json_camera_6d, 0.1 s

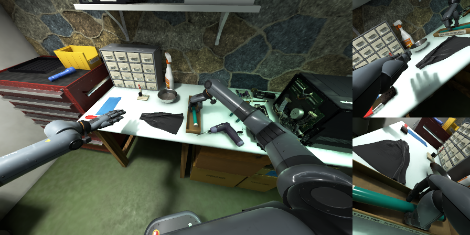R 121 -47 785, -1 70 71, -94 -25 24, 11, tips 14 28 123, 25 66 125, 6 45 64, -14 42 57. L -325 61 630, 25 49 83, -33 85 -41, 28, tips 58 -103 74, 33 -143 97, 6 -153 101, -22 -144 97. Base. Head -11 46. Camera 1355, 0 -70 -72
{"right": {"position": [0.121, -0.047, 0.785], "rotation": [-0.346, 0.669, -0.658, -0.938, -0.252, 0.238], "gripper": 0.011, "thumb": [0.014, 0.028, 0.123], "index": [0.025, 0.066, 0.125], "middle": [0.006, 0.045, 0.064], "ring": [-0.014, 0.042, 0.057]}, "left": {"position": [-0.325, 0.061, 0.630], "rotation": [0.911, 0.171, -0.376, -0.328, 0.853, -0.406], "gripper": 0.028, "thumb": [0.058, -0.103, 0.074], "index": [0.033, -0.143, 0.097], "middle": [0.006, -0.153, 0.101], "ring": [-0.022, -0.144, 0.097]}, "base": [0.000, 0.000, 0.000], "head": [-0.199, 0.798]}

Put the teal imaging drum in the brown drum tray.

{"right": {"position": [0.121, -0.048, 0.784], "rotation": [-0.346, 0.668, -0.658, -0.938, -0.251, 0.238], "gripper": 0.017, "thumb": [0.015, 0.023, 0.123], "index": [0.026, 0.070, 0.125], "middle": [0.006, 0.045, 0.066], "ring": [-0.014, 0.041, 0.058]}, "left": {"position": [-0.325, 0.061, 0.630], "rotation": [0.911, 0.171, -0.376, -0.328, 0.853, -0.406], "gripper": 0.028, "thumb": [0.058, -0.103, 0.074], "index": [0.033, -0.143, 0.097], "middle": [0.006, -0.153, 0.101], "ring": [-0.021, -0.144, 0.098]}, "base": [0.000, 0.000, 0.000], "head": [-0.199, 0.797]}
